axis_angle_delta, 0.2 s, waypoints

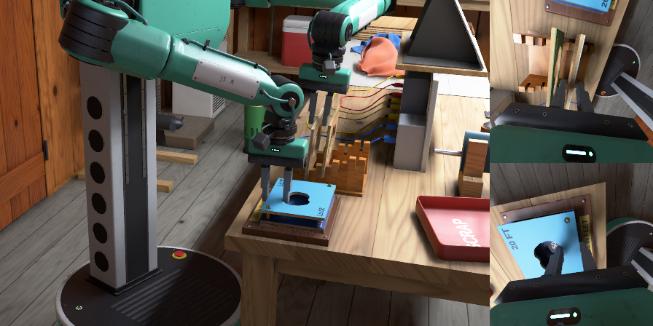R 582 -207 54, 1 -1 -100, -91 -41 -1, 31. L 520 35 148, -6 -2 -100, -91 -41 6, 20. Base. Camera 1295 -1232 612, -57 74 -37, 78 62 4

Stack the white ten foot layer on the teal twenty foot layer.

right position: 0.0 0.0 -1.1; rotation: 0.48 -0.53 -0.69 0.1; gripper: 0.0
left position: 0.0 0.0 -0.8
base: 0.0 0.0 0.0
